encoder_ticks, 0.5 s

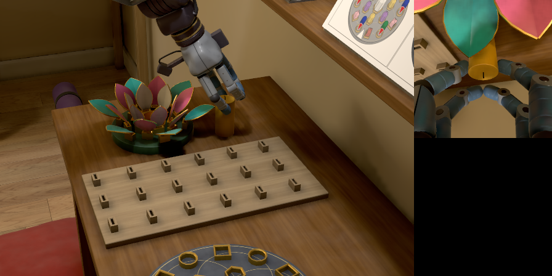R joints 58 39 81 -33 43 -22, 624 -673 79, -14 -50 -86, 96 -26 0, 32, tips 18 -23 146, 18 25 146, -18 8 142, -18 -8 141. Torso joints 198. Base. Camera -420 -248 678, 80 -29 -52, -34 -94 0
2712,2489,2965,1671,2542,1797,32,18,-23,146,18,25,146,-18,8,142,-18,-8,141,198,0,0,2048

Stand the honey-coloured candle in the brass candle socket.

2709,2444,2960,1658,2517,1831,18,18,-18,145,18,16,144,-18,16,144,-18,-16,145,198,0,0,2048
